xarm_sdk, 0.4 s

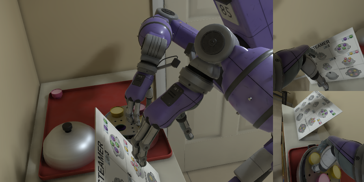R 434 -177 115, 0 0 -100, 87 50 0, 52, tips 15 13 124, 24 81 126, 7 80 125, -10 42 58. L 520 143 275, 0 0 -100, -100 0 0, 96, tips 15 12 123, 21 -106 124, 4 -106 125, -13 -107 122. Base. Camera 738 577 693, -31 -80 -51, -91 40 -7
right.set_servo_cartesian([434.1, -177.2, 115.1, -179.9, 0.1, 119.9])
right.set_gripper_position(464)
right.move_thumb(15.4, 13.0, 124.5)
right.move_index(24.2, 80.6, 125.7)
right.move_middle(6.7, 80.1, 125.3)
right.move_ring(-9.9, 42.2, 58.4)
left.set_servo_cartesian([520.1, 143.0, 275.1, 180.0, 0.0, -90.0])
left.set_gripper_position(850)
left.move_thumb(15.1, 12.1, 123.1)
left.move_index(21.1, -106.1, 124.1)
left.move_middle(4.0, -106.2, 125.3)
left.move_ring(-12.5, -106.9, 121.5)
base.move(0.0, 0.0, 0.0)

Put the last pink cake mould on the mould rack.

right.set_servo_cartesian([466.6, -249.1, 137.6, -179.8, 0.3, 107.4])
right.set_gripper_position(502)
right.move_thumb(15.4, 10.5, 124.4)
right.move_index(24.2, 83.0, 125.6)
right.move_middle(6.6, 82.1, 125.2)
right.move_ring(-9.9, 40.5, 65.3)
left.set_servo_cartesian([519.7, 143.1, 275.0, 180.0, 0.0, -90.0])
left.move_index(21.2, -107.0, 123.5)
base.move(0.1, 0.0, 0.0)
